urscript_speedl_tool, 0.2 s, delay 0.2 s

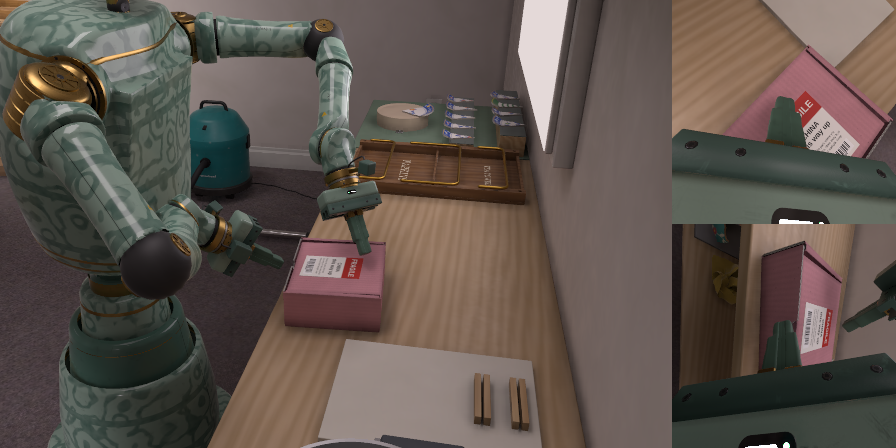R -114 648 1104, 75 58 31, 54 -81 21, 0. L 56 612 1095, 29 76 -58, -91 3 -42, 0. Base. Camera 726, 0 46 89, 100 0 0

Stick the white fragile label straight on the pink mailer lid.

speedl(in_tool([-0.032, 0.000, 0.073, 0.00, 0.00, 0.00]), a=5) # right
rq_move(255) # right
speedl(in_tool([0.000, 0.000, 0.000, 0.00, 0.00, 0.00]), a=5) # left
rq_move(255) # left
set_base([0.000, 0.000, 0.00])
